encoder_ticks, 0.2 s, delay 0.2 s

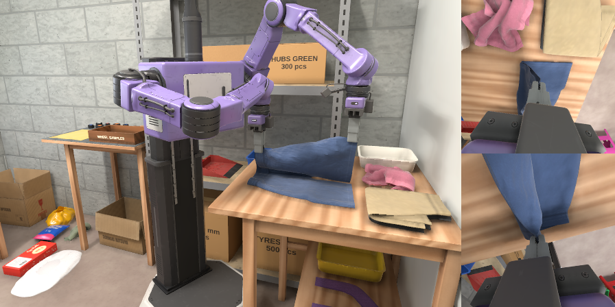R joints 78 -3 95 111 -57 -123 134, 251 117 107, 0 0 -100, 37 -93 0, 5. L joints 149 -5 -1 96 23 -63 37, 529 228 174, 0 0 -100, 37 -93 0, 3. Torso joints 708. Base. Camera 975 -654 393, -72 64 -28, 66 75 -1
2934,2009,3128,3307,1403,644,3570,5,3747,1993,2038,3136,2308,1328,2470,3,708,0,0,2048

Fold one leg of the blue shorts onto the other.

2885,2066,3147,3353,1354,665,3523,7,3705,1939,2043,3088,2315,1301,2531,1,708,0,0,2048
